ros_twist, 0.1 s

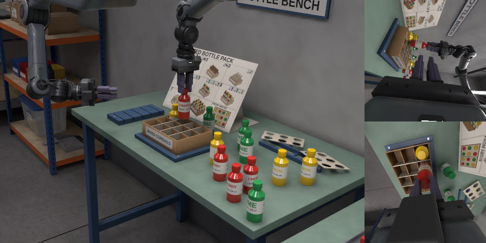R 399 52 198, 0 0 -100, 100 0 0, 25. L 200 236 170, 82 -57 0, 0 0 100, 14. Base. Camera -601 -1205 704, 58 73 -37, 79 -61 3

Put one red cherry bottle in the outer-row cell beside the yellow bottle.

right_twist: {linear: {x: 0.000, y: 0.000, z: -0.096}, angular: {x: 0.00, y: 0.00, z: 0.00}}
right_gripper: {position: 0.015}
left_twist: {linear: {x: 0.000, y: 0.000, z: 0.000}, angular: {x: 0.00, y: 0.00, z: 0.00}}
left_gripper: {position: 0.014}
cmd_vel: {linear: {x: 0.000, y: 0.000}, angular: {z: 0.00}}
